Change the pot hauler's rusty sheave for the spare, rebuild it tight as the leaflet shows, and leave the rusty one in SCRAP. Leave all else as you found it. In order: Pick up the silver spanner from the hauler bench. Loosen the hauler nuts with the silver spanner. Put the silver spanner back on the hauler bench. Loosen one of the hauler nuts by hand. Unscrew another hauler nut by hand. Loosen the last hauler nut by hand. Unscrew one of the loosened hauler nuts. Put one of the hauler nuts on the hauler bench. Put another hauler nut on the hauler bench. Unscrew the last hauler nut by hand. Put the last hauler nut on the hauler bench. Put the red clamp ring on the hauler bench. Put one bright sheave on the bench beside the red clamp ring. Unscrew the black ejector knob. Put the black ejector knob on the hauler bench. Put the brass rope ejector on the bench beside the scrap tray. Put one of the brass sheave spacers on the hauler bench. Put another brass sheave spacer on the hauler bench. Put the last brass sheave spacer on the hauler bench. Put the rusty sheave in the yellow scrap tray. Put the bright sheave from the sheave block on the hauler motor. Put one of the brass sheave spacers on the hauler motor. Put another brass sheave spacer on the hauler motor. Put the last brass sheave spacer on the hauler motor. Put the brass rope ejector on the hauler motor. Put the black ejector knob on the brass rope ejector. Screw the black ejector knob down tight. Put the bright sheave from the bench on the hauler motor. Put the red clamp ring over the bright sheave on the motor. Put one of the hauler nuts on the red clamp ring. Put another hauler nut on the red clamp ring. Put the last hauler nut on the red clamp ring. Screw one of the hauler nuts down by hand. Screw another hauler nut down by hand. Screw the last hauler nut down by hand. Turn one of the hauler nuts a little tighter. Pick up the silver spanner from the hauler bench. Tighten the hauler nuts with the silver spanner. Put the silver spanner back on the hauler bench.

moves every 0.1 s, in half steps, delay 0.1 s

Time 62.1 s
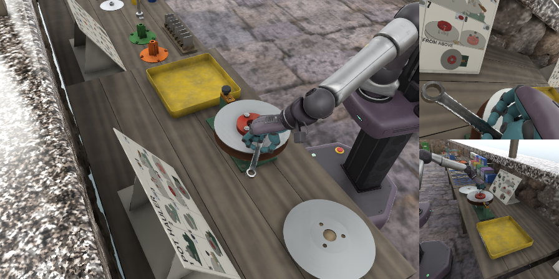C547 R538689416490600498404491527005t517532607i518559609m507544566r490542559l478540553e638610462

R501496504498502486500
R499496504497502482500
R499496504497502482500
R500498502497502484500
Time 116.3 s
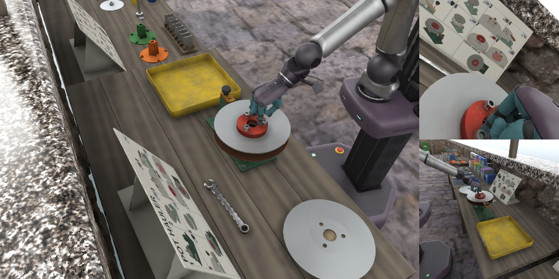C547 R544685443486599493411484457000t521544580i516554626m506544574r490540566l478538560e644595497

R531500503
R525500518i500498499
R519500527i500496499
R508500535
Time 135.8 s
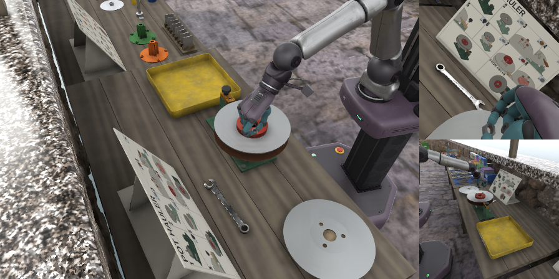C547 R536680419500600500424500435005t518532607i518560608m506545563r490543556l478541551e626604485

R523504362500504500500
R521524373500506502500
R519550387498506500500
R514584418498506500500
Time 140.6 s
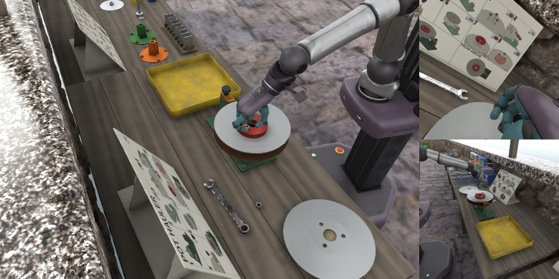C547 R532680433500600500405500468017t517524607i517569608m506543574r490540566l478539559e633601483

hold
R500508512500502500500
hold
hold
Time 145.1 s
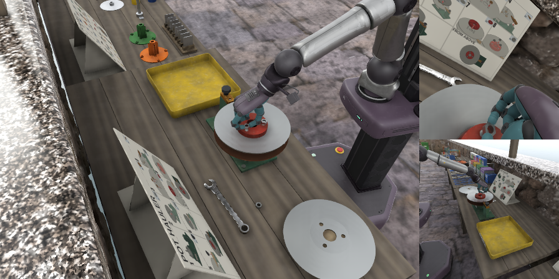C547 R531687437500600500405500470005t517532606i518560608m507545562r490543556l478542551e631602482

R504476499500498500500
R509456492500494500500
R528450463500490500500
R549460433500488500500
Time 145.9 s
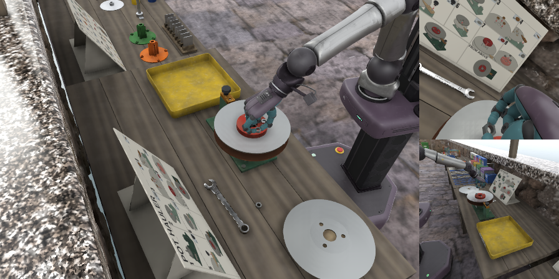C547 R541680422500600500408500461005t517532606i518560608m507545562r490543556l478542551e637601480

R586514384500482500500
R581532391498482500500
R563570416498480500500
R545604442498482500500
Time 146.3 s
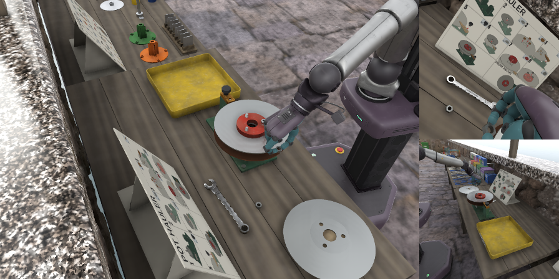C547 R553683404500600500412500453005t517532606i518560608m507545562r490543556l478542551e640602474

R524630472500482500500
R512640488500484500500
R506638499500484500500
R502628502498486500500
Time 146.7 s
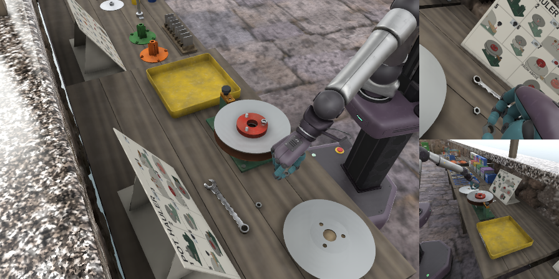C547 R557699398500600500416500446005t517532606i518560608m507545562r490543556l478542551e636606469

R501604504498490500500
R501582504498492500500
R502560502
R502546502
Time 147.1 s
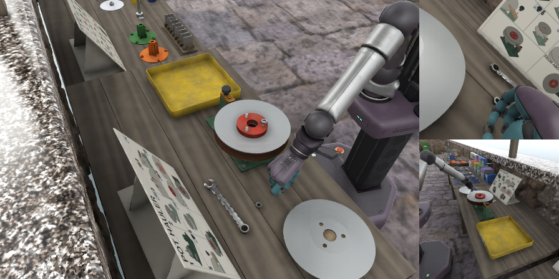C547 R557718398500600500420500440005t517532606i518560608m507545562r490543556l478542551e628612464

R502530502
hold
hold
R500500502
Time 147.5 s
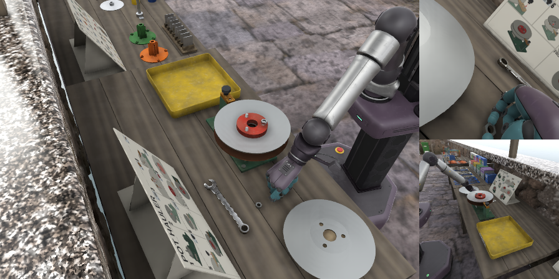C547 R557723398500600500421500439005t517532606i518560608m507545562r490543556l478542551e627614463

hold
hold
Rt499503498i501494497
Rt500501499i501498499
Rt500499500i500501500
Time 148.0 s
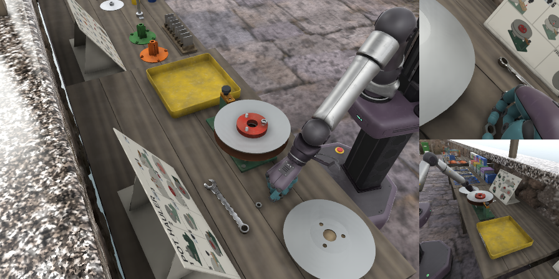C547 R557724398500600500421500439005t517532606i518560608m507545562r490543556l478542551e627614463

Rt500496501i499503500
Rt500494501i499505500
Rt500491501i499509499m500499505r500499502l500498503
Rt500496499i499506499m500499506r500498506
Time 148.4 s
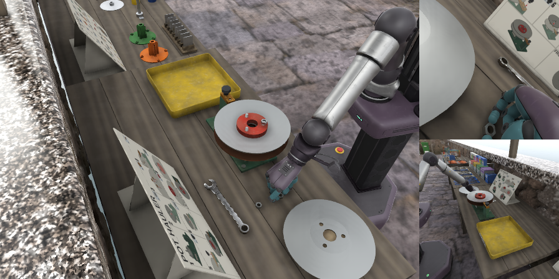C547 R557724398500600500421500439012t517527607i517564609m507545563r490543556l478542551e627614463

Rm500500506r500499504l501498506
Rm500500506r500499503l501500504
Rm500500506r500500502l501500502
R500494502l500500502
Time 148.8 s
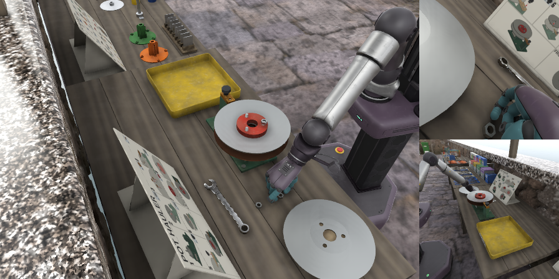C547 R557724398500600500421500439017t517524606i517569608m507544570r490541561l478540556e627614463

R500476502500502500500r500500502
R500448502r500500502l500500502
R502414502500506500500r500500502
R503386504500510500500r500500502
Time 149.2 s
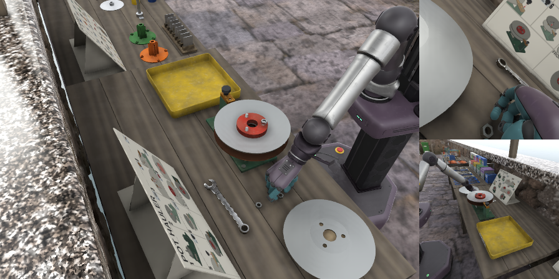C547 R557721398500600500420500440017t517524606i517569608m506544574r490541564l478540558e628613463

R503366504500512500500l501499501
R503356504500514500500r500499501e554462533
R498352511500514500500e551464536
R496356525500516500500
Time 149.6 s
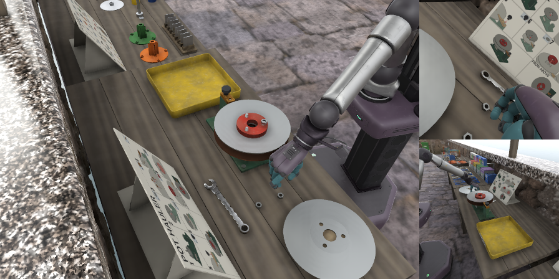C547 R557703398500600500417500444017t517524606i517569608m506544574r490541566l479539560e635607469

R486380557500516500500
R475410592500516500500
R468446621502516500500
R463474638500516500500
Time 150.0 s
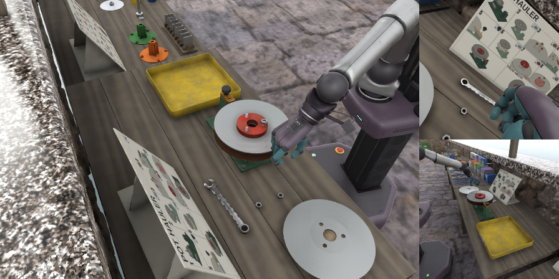C547 R556683404500600500413500451017t517524606i517569608m506544574r490540566l479539560e642601476

R462490643500516500500
R460496645500514500500
R461498639500514500500
R465500628500512500500
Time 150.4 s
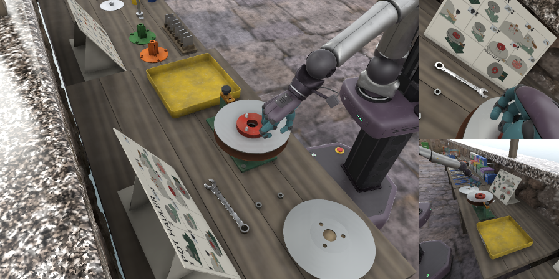C547 R550680426500600500409500459017t517524606i517569608m506544574r490540566l479539560e644597486

R474512598500510500500
R485522566502508500500
R492520536
R497512517
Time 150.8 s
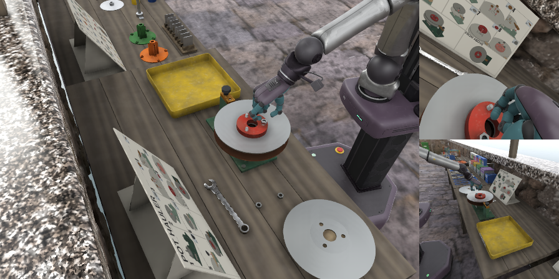C547 R545682443500600500406500465017t517524606i517569608m506544574r490540566l479539560e644596491

hold
hold
hold
hold
R504512501498500500500
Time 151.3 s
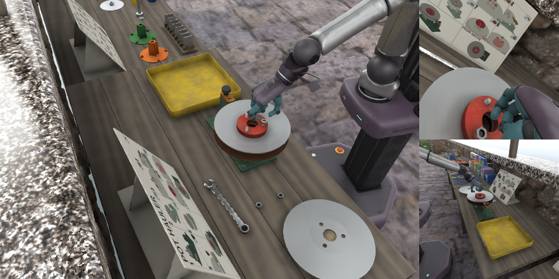C547 R545683444500600501406500466017t517524606i517569608m506544574r490540566l479539560e643596491

R504524501
R504532501
R502528502
R502520502
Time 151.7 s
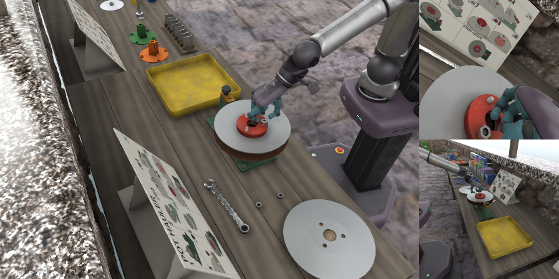C547 R545686444500600500406500466017t517524606i517569608m506544574r490540566l479539560e643596490

hold
hold
hold
hold
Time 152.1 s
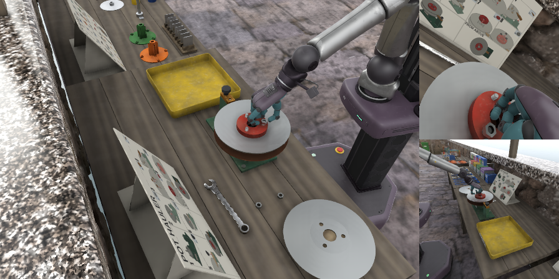C547 R545689444500600500406500466017t517524606i517569608m506544574r490540566l479539560e642597490

Rt501505500i501495500
hold
Rt500504500i500495500
Ri501495500
Rt500501500i501495500
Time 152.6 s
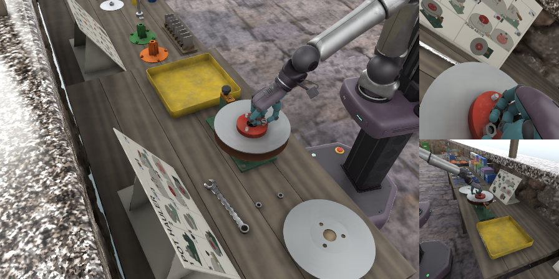C547 R545689444500600500406500466009t518529606i518563608m507544574r490540566l479539560e642597490

Rt500502500i501495500
Rt500503500i500495500
Rt500502500i500499500
Rt500502499i500498498l500500499
Rt501504498i501495497m500500497r500500497l500500498
Rt500506497i501493496l501500497
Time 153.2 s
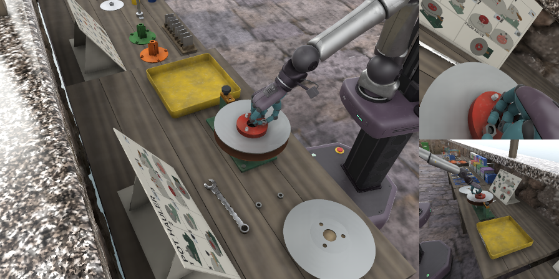C547 R545689444500600500406500466005t518532606i518560608m507544573r490540565l479539559e642597490

Rt500505497m500500497r500500497
Rt500507497i501492496m500500497r500500497l501500497
R501498504m500500497r500500497
Rm500500497r500500497l500500498
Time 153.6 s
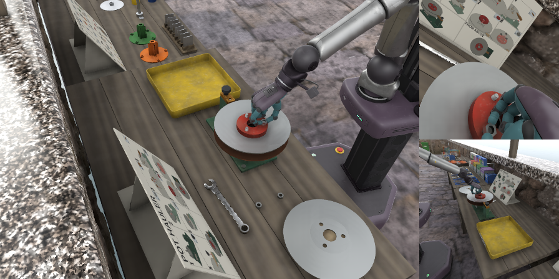C547 R545689444500600500406500466005t518532606i518560608m507544570r490540561l480539556e642597490

Rm500500497r500500497l500500498
hold
Rt500506497m500500497r500501498l500501498
hold
hold
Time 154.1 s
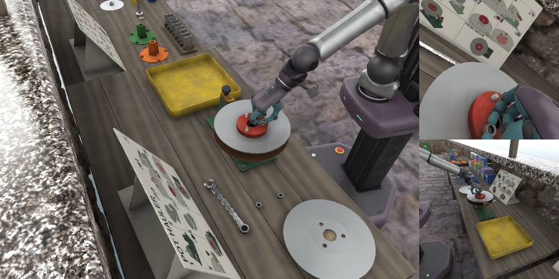C547 R545689444500600500406500466005t518532607i518560608m507544566r491540558l479539553e642597490

R501496504m500501498r499501499l500501499
R501494504
R501490504
R499486504r500502499l500501499
hold
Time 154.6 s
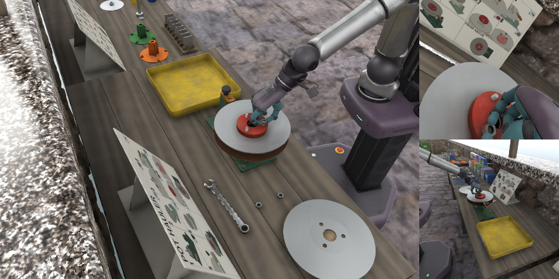C547 R545688444500600500406500466005t518532607i518560608m507545563r490541557l479541552e642597490

hold
R500494502
hold
hold
R502474500500498500500
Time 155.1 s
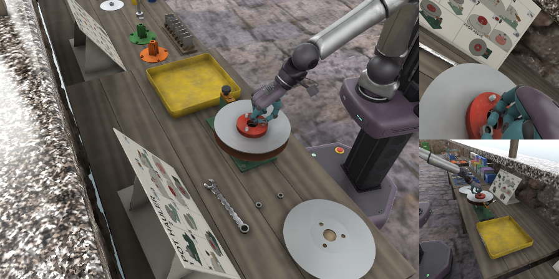C547 R545687444500600500406500466005t518532607i518559608m507545563r490543556l478542551e642597490

R507454495500494500500
R529446469500490500500
R555460440500488498500t501505498i501496499
R576476412500486500500i500498500
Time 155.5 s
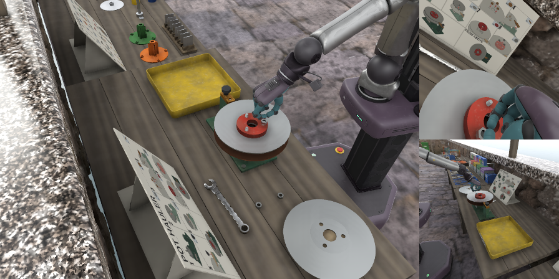C547 R548681441500600500408500462000t518538604i520552604m507545563r490543556l478542551e645596492

R574490414500488500500t500500503i500500504m500499512r500497510l501497509
R553496440t499501502i499500503
Rt499503502i500499502
Rt500504500
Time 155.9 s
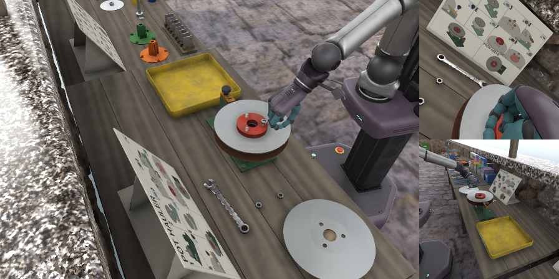C547 R557680429500600500410500457000t517539606i519552608m507543574r490540565l479538559e648595491

Rt500501499
Rt500502498i500497498m500500498r500501498l500501498
R500492502m500500497r500500497
R501474504m500500497r500500497l500500497
R495458509498500502500m500500497r500500497l500500498
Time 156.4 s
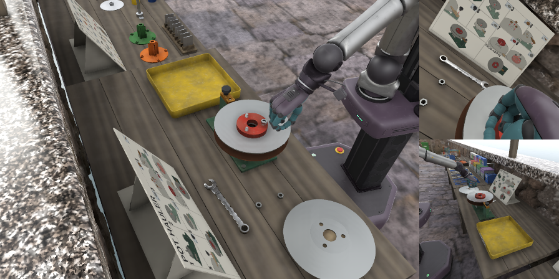C547 R557680429500600500410500457000t517540606i519551608m507544573r490540564l479539558e648595491

R482452527497500507500m500500497r500501498l500501498
R463458547496500511500
R441472571494500513500r500501499
R429486585493498515500
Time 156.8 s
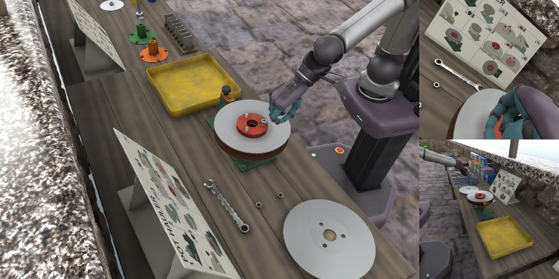C547 R555674432498600499410497457000t517540606i519551608m507544569r490541561l478540556e650595494

R428502588493498515500
R438514576493498515500m499500499
R460528552494500513500
R478532528495500509500
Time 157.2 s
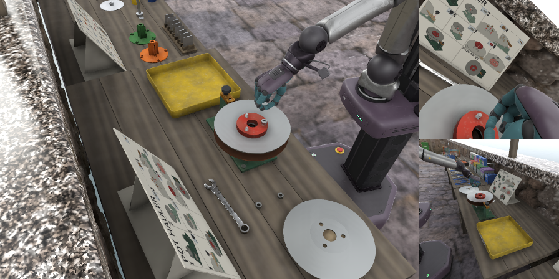C547 R543673445489599495411488456000t517540606i519551607m506544568r490541561l478540555e647594497

R494526513
R499514506t501501499
hold
R502500502
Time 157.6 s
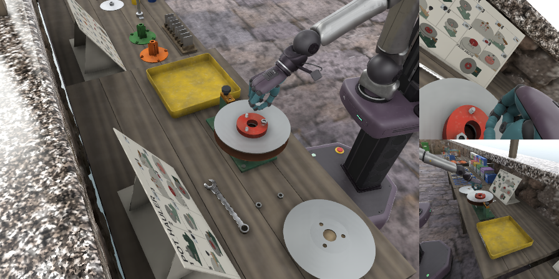C547 R541677447486599493411485457000t517540606i519551607m506544568r490541561l478540555e646595497

Rt500502499
hold
Rt501502499i500500501
Rt515510499i498514509m500496507r500500502
Rt535522497i496547513m498512541r499499523l501498509
Rt541536487i500575499m497560557r496526554l497507534
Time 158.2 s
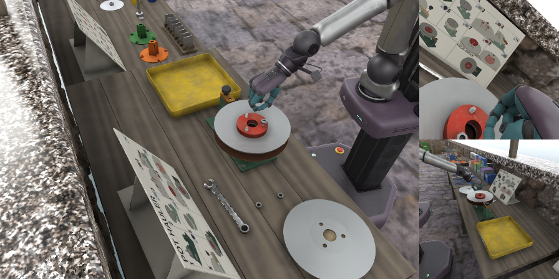C547 R541677447486599493411485457000t521541606i519554611m506543570r490541561l478540555e646595497

Rt529544476i508570483m498606526r492580549l488544547
Rt506544469i508540481m500590496r493598514l479580521
Rt492530478i508514489r497571485l484569498
Rt495512490i503505495m501511491l492531488
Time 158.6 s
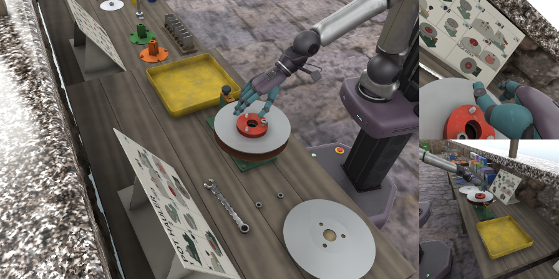C547 R541677447486599493411485457032t566589584i523636605m503637617r483612619l465582606e646595497

Rt497499502i498488510m500494504r500507494l498507494
Rt497483511i491457525m499447517r501472515l501490506
Rt487469513i491425524m501407494r504421509l509455511
Rt475458506i497423509m502414462r507406470l517428488
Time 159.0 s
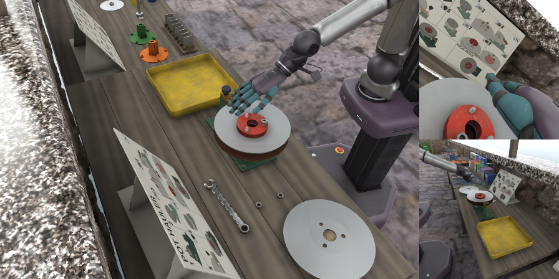C547 R541677447486599493411485457004t555592584i519612621m503611625r484621615l460609597e646595497

Rt471460496i501452499m502454455r506437451l515440462
Rt479473495m501488474r503480458l515473461
Rt490487495i500496499m501497492l504496481
Rt495497497i500496499m500499494r500500494l501499494
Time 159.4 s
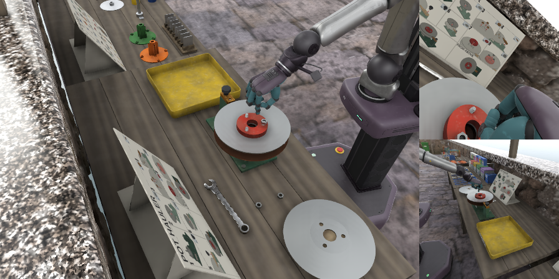C547 R541677447486599493411485457000t526547583i517551626m506543580r490540570l478539565e646595497

R500504502t498498499i500498499m500500495l500500496
R500516502t498498499
R500532502i500499500m500501499
R502542502498500500500
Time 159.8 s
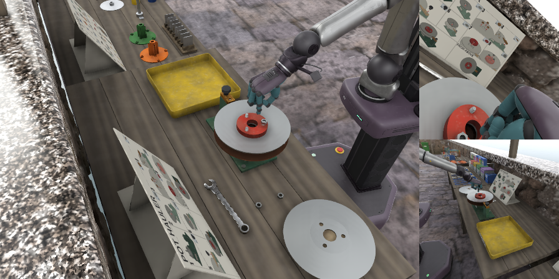C547 R541678447486599493411485457000t523544581i517547624m506543575r490540567l478538560e645595497

R504542499t499500500
R511530494
R518514485
R521504478
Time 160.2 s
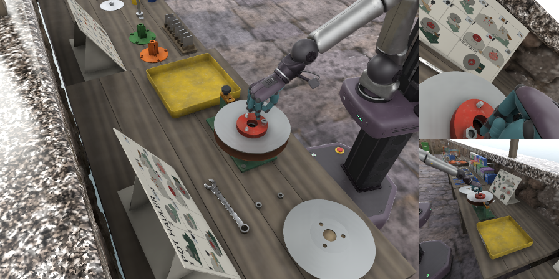C547 R541684447486599493411484457000t521544581i517548625m506544574r490540567l478538560e643595496

R522498474
R524498476
R528498483
R530498495
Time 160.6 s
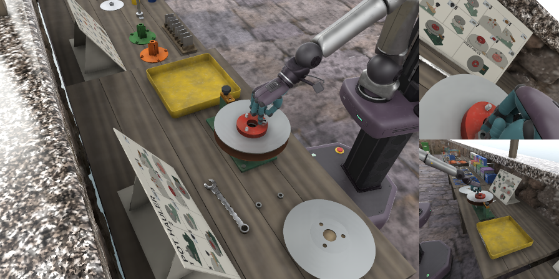C547 R544685443486599493411484457000t521544581i517552626m506544574r490540567l478538560e645595494

R530500507i501496499
R523500518i501495499
R515500528i500495498
R502498534i500495498
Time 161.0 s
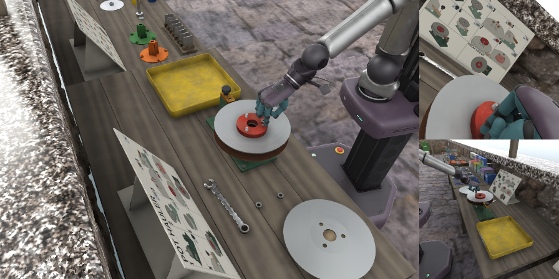C547 R548685442486599492411484457000t521544581i518549625m506544574r490540567l478538560e648594496

R492498538
R483498531
R477498520
R473498509
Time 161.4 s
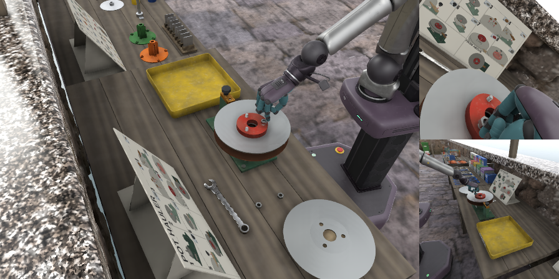C547 R548685447486599493411484457000t521544581i518544623m506544574r490540567l478538560e648594498

R475498498i499502501
R482500487i499503501
R488498478
R499498472
